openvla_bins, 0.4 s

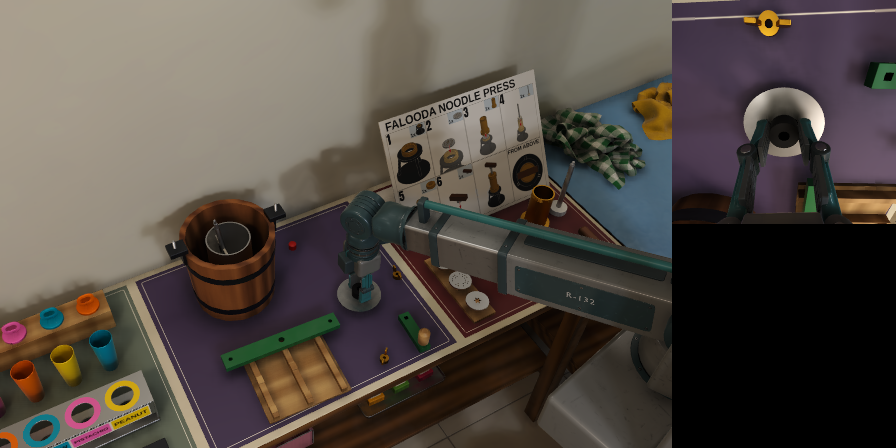R 50 137 1519, -1 68 74, 48 65 -59, 31. Base. Camera 1234, 1 -68 -73

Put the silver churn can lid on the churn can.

126 115 113 126 129 129 0 128 128 128
